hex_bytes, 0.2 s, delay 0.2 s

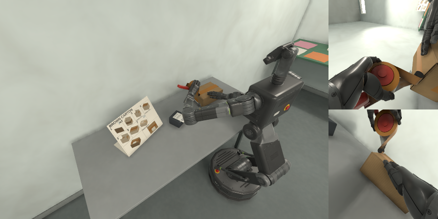R 417 1027 1207, -34 90 27, -68 -43 60, 30, tips 55 104 74, 27 143 97, 4 154 102, -18 145 97, -40 124 85. L 209 860 1223, -2 44 90, -63 69 -36, 96, tips 17 3 124, 21 -115 119, 2 -112 123, -15 -109 121, -28 -105 102. Base. Camera 1876, -5 67 74, 100 8 0

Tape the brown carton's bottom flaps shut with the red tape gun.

800800800800800800BAD8008008008008008008008008008008008007FE7FD80C81983880F8167F97DC1908527C48017F87807F37E77BA7F17FD7DA7EF800800800800801803
